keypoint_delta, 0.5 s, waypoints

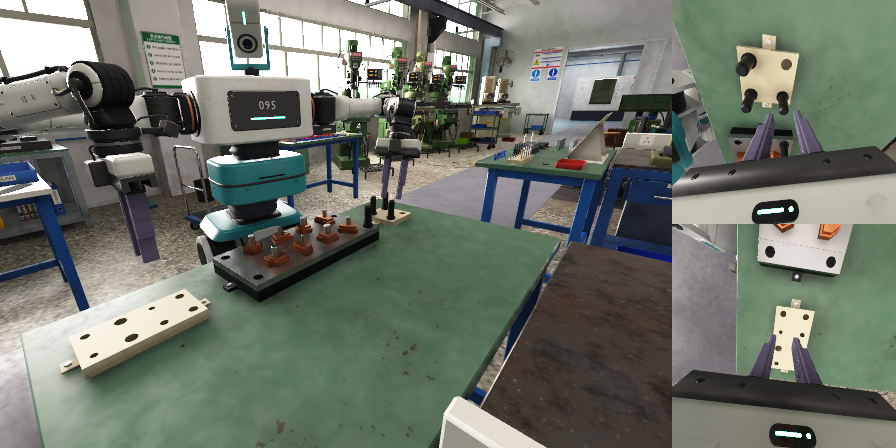R -331 230 485, 0 100 0, 73 0 -68, 30. L 164 268 932, -15 95 -29, 88 0 -47, 36. Base. Camera 1184, -1 36 93, 100 2 0

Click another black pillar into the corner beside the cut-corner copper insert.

R500500500500500500500500500 L500536501502500501502501501 B500500500
